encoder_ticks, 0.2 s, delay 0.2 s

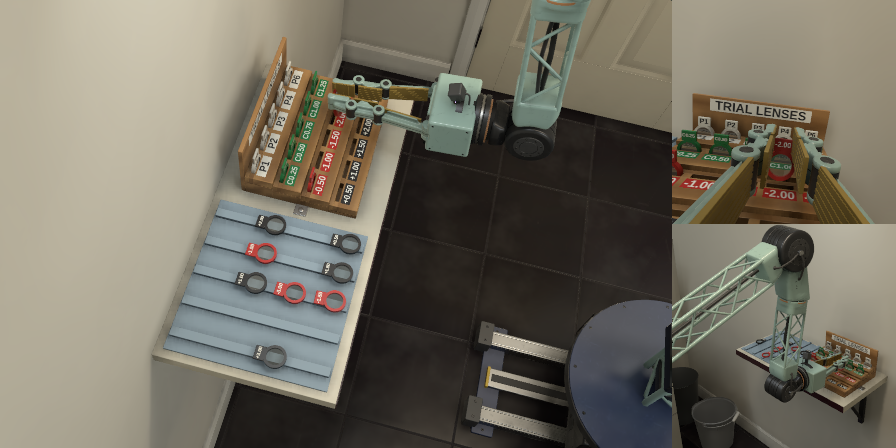R joints 10 60 129 -10 -93 -1, 915 -96 93, 100 0 -9, 0 -100 -1, 22. Torso joints 170. Base. Camera 784 750 1146, 7 -48 -87, -97 -24 6
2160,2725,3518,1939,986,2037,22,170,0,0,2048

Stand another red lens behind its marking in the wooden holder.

2160,2767,3484,1942,929,2032,13,170,0,0,2048
